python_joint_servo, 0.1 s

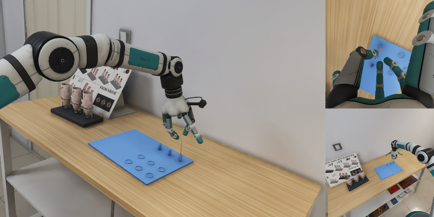R joints 27 53 49 -10 65 -146, 722 -387 946, 12 -24 -96, -51 82 -26, 22, tips 0 -19 146, 112 -37 130, 11 16 146, -11 15 147, -113 -36 129. Torso joints 595. Base. Camera -207 -564 1372, 91 25 -34, 30 -95 11
arm.servo_j([0.478, 0.933, 0.861, -0.175, 1.135, -2.550])
arm.gripper.move(0.022)
arm.move_thumb(0.000, -0.019, 0.146)
arm.move_index(0.112, -0.037, 0.130)
arm.move_middle(0.011, 0.016, 0.146)
arm.move_ring(-0.011, 0.015, 0.147)
arm.move_little(-0.113, -0.036, 0.129)
torso.move(0.595)
base.move(0.000, 0.000, 0.000)

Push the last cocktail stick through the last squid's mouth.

arm.servo_j([0.497, 0.952, 0.837, -0.140, 1.136, -2.578])
arm.move_ring(-0.011, 0.016, 0.147)
